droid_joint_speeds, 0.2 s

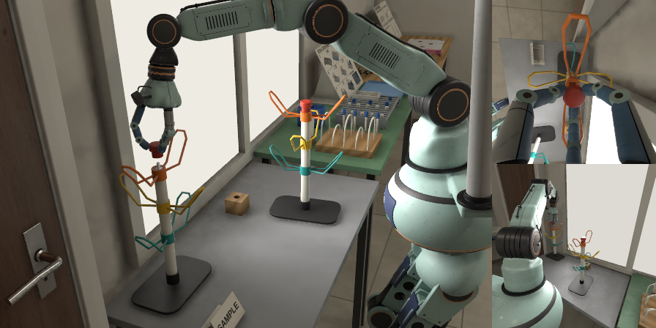R joints -20 44 47 6 73 60, 637 264 398, 12 18 -97, 75 -66 -3, 29, tips 0 -22 146, 20 11 145, -20 11 146. Torso joints 305. Base. Camera 237 1248 830, 18 -89 -43, -98 -18 -4

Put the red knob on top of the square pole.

[0.08, -0.19, 0.36, 0.03, -0.16, -0.10, 0.90, 0.000, 0.000, 0.000, 0.000, 0.000, 0.000, 0.000, 0.000, 0.000, 0.000, 0.022, 0.062, 0.00]
